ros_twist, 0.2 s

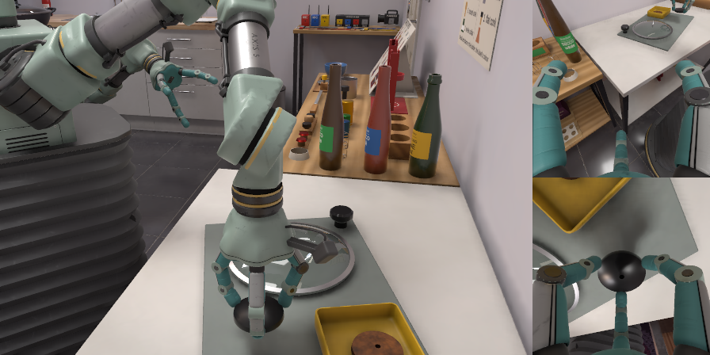R 216 -628 71, 0 0 -100, -100 5 0, 60, tips 0 -37 146, 33 19 146, -34 19 146. L 427 85 163, 20 -89 -40, -83 -37 41, 142, tips 0 82 147, 71 -41 147, -71 -41 147. Camera -29 -1051 476, 47 78 -41, 85 -52 -1

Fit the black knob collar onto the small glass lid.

right_twist: {linear: {x: 0.166, y: 0.163, z: 0.020}, angular: {x: 0.00, y: 0.00, z: 0.18}}
right_gripper: {position: 0.046}
right_thumb: {thumb_x: 0.000, thumb_y: 0.000, thumb_z: 0.000}
right_index: {index_x: 0.000, index_y: 0.000, index_z: 0.000}
right_middle: {middle_x: 0.000, middle_y: 0.000, middle_z: 0.000}
left_twist: {linear: {x: 0.001, y: 0.002, z: -0.001}, angular: {x: 0.00, y: 0.00, z: 0.00}}
left_gripper: {position: 0.142}
left_thumb: {thumb_x: 0.000, thumb_y: 0.000, thumb_z: 0.000}
left_index: {index_x: 0.000, index_y: 0.000, index_z: 0.000}
left_middle: {middle_x: 0.000, middle_y: 0.000, middle_z: 0.000}
